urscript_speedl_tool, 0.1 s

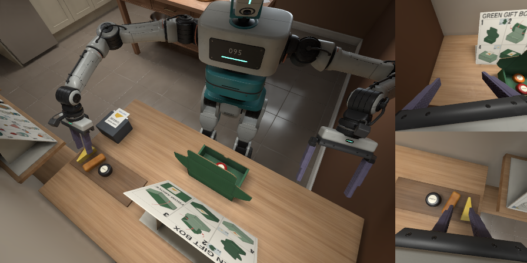R -521 755 407, -16 93 -32, -88 1 47, 48. L 361 604 190, -24 76 -60, -93 0 37, 128. Base. Camera 850, -3 84 54, 100 3 0

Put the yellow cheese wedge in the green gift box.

speedl(in_tool([0.037, 0.081, 0.015, 0.01, 0.07, 0.00]), a=5) # right
rq_move(159) # right
speedl(in_tool([0.000, 0.000, 0.000, 0.00, 0.00, 0.00]), a=5) # left
rq_move(0) # left
set_base([0.000, 0.000, 0.00])
